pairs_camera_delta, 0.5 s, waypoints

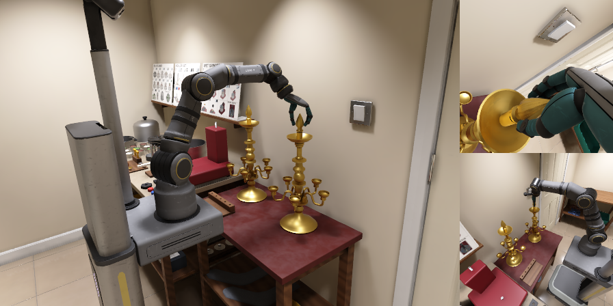R 266 -116 1174, 5 95 30, 93 6 -37, 31, tips 12 17 105, 20 60 106, 6 61 106. Base. Camera 704, -6 -95 -31

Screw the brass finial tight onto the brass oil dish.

position x=+0 y=+0 z=+0 rotation rx=-3.4 ry=-62.6 rz=-19.8 grip=+5 thumb thumb_x=+0 thumb_y=-2 thumb_z=+0 index index_x=+0 index_y=+3 index_z=+0 middle middle_x=+0 middle_y=+3 middle_z=+0 | base forward=+0 left=+0 turn_left=+0.0
